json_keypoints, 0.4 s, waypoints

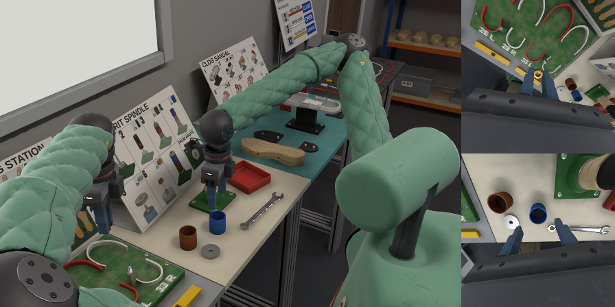R 504 -270 963, 0 0 -100, 0 -100 0, 64. L 630 47 1076, 0 0 -100, 24 -97 0, 16. Camera 144 668 1681, 28 -82 -50, -94 -33 1
{"right": {"points": [504.3, -270.6, 1083.3, 504.0, -228.2, 963.3, 504.2, -312.6, 963.2]}, "left": {"points": [630.0, 46.7, 1196.5, 634.6, 29.3, 1076.5, 625.7, 64.5, 1076.5]}}

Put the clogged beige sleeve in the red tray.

{"right": {"points": [521.0, -302.6, 1162.5, 520.4, -260.4, 1042.5, 520.6, -344.7, 1042.5]}, "left": {"points": [630.2, 46.6, 1196.3, 633.9, 32.6, 1076.3, 626.8, 61.0, 1076.4]}}
